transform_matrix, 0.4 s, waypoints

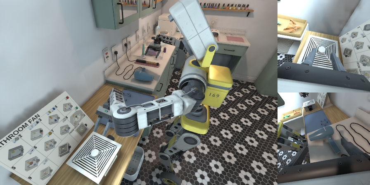R 442 -464 241, 14 81 -57, 98 -17 0, 110. L 432 409 191, 5 83 -56, 100 -6 0, 48. Base. Camera 101 685 773, 29 -71 -64, -93 -38 0
right matrix: 0.100 0.985 0.143 0.442 0.565 -0.174 0.806 -0.464 0.819 0.000 -0.574 0.241; gripper: 0.110
left matrix: 0.034 0.998 0.053 0.432 0.560 -0.063 0.826 0.409 0.828 0.002 -0.561 0.191; gripper: 0.048
base: 0.000 0.000 0.000

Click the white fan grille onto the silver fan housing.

done
